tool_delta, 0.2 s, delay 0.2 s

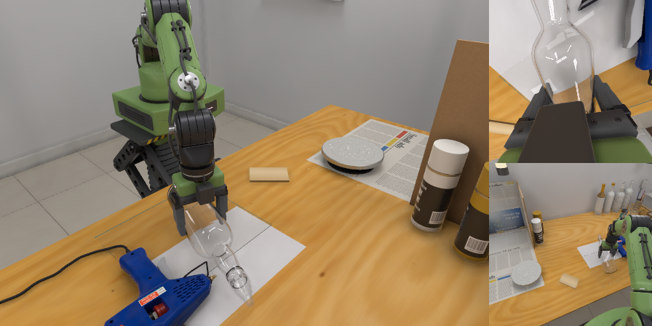R -93 495 593, 0 100 0, -89 0 -46, 83. Camera 543, 0 51 86, 100 0 0

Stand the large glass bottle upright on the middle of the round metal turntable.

R494499450500510500490
